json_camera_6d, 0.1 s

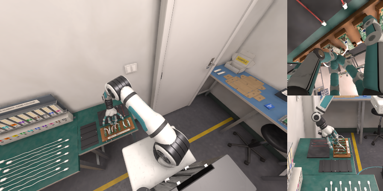R -273 253 921, 14 95 27, 32 21 -92, 0, tips 0 -6 143, 89 -29 145, 6 6 144, -6 6 144, -89 -29 145. Base. Camera 1731, 0 -63 -77
{"arm": {"position": [-0.273, 0.253, 0.921], "rotation": [0.938, -0.214, 0.271, 0.316, 0.213, -0.925], "gripper": 0.000, "thumb": [0.000, -0.006, 0.143], "index": [0.089, -0.029, 0.145], "middle": [0.006, 0.006, 0.144], "ring": [-0.006, 0.006, 0.144], "little": [-0.089, -0.029, 0.145]}, "base": [0.000, 0.000, 0.000]}

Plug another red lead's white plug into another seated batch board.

{"arm": {"position": [-0.274, 0.253, 0.922], "rotation": [0.938, -0.212, 0.272, 0.315, 0.204, -0.927], "gripper": 0.000, "thumb": [0.000, -0.005, 0.142], "index": [0.089, -0.029, 0.146], "middle": [0.004, 0.004, 0.142], "ring": [-0.004, 0.005, 0.143], "little": [-0.089, -0.029, 0.145]}, "base": [0.000, 0.000, 0.000]}
